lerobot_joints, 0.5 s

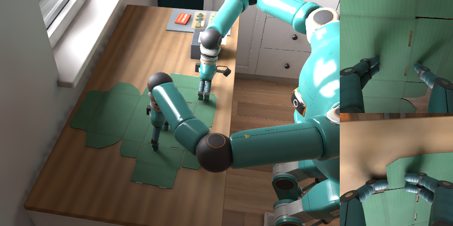R joints 99 70 -74 118 88 -73 -17, 456 -150 2, 1 16 -99, 6 99 16, 30, tips 0 -24 129, 12 23 130, -12 23 130. L joints 107 47 -73 82 85 -86 -35, 586 94 19, 5 -1 -100, 6 100 -1, 76, tips 0 48 146, 12 -44 146, -12 -45 146. Torso joints 367. Base. Camera 403 896 951, 13 -70 -71, -99 -17 -1
{"right_j1.pos": 98.7, "right_j2.pos": 70.5, "right_j3.pos": -74.3, "right_j4.pos": 118.0, "right_j5.pos": 88.2, "right_j6.pos": -72.6, "right_j7.pos": -16.6, "right_grip.pos": 24, "right_thumb_x.pos": 0.0, "right_thumb_y.pos": -24.3, "right_thumb_z.pos": 128.7, "right_index_x.pos": 11.5, "right_index_y.pos": 23.2, "right_index_z.pos": 130.4, "right_middle_x.pos": -11.5, "right_middle_y.pos": 23.2, "right_middle_z.pos": 130.4, "left_j1.pos": 106.6, "left_j2.pos": 46.7, "left_j3.pos": -72.7, "left_j4.pos": 82.3, "left_j5.pos": 85.5, "left_j6.pos": -85.6, "left_j7.pos": -34.6, "left_grip.pos": 60, "left_thumb_x.pos": 0.0, "left_thumb_y.pos": 48.2, "left_thumb_z.pos": 145.7, "left_index_x.pos": 11.5, "left_index_y.pos": -44.0, "left_index_z.pos": 146.3, "left_middle_x.pos": -11.5, "left_middle_y.pos": -45.3, "left_middle_z.pos": 146.4, "t1.pos": 367.1, "forward.pos": 0.0, "left.pos": 0.0, "turn_left.pos": 0.0}

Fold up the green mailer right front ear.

{"right_j1.pos": 99.1, "right_j2.pos": 70.1, "right_j3.pos": -73.9, "right_j4.pos": 117.6, "right_j5.pos": 88.9, "right_j6.pos": -72.9, "right_j7.pos": -16.7, "right_grip.pos": 24, "right_thumb_x.pos": 0.0, "right_thumb_y.pos": -24.0, "right_thumb_z.pos": 131.3, "right_index_x.pos": 11.5, "right_index_y.pos": 23.0, "right_index_z.pos": 130.6, "right_middle_x.pos": -11.5, "right_middle_y.pos": 23.0, "right_middle_z.pos": 130.6, "left_j1.pos": 106.3, "left_j2.pos": 46.1, "left_j3.pos": -73.5, "left_j4.pos": 82.1, "left_j5.pos": 84.6, "left_j6.pos": -85.4, "left_j7.pos": -34.2, "left_grip.pos": 60, "left_thumb_x.pos": 0.0, "left_thumb_y.pos": 44.9, "left_thumb_z.pos": 145.6, "left_index_x.pos": 11.5, "left_index_y.pos": -50.9, "left_index_z.pos": 147.2, "left_middle_x.pos": -11.5, "left_middle_y.pos": -45.9, "left_middle_z.pos": 146.8, "t1.pos": 366.5, "forward.pos": -0.1, "left.pos": -0.1, "turn_left.pos": 0.0}
